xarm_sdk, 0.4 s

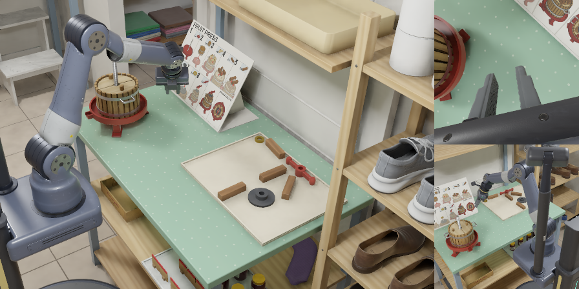R 575 171 1044, 26 42 -87, 86 -51 1, 26. Base. Camera -313 -1351 2093, 47 66 -59, 82 -57 2
arm.set_servo_cartesian([575.3, 171.2, 1043.6, 179.5, -29.3, 59.4])
arm.set_gripper_position(199)
base.move(0.0, 0.0, 0.0)

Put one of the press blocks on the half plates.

arm.set_servo_cartesian([580.9, 73.1, 1020.2, 178.9, -32.7, 52.7])
arm.set_gripper_position(343)
base.move(0.0, -0.1, 0.0)
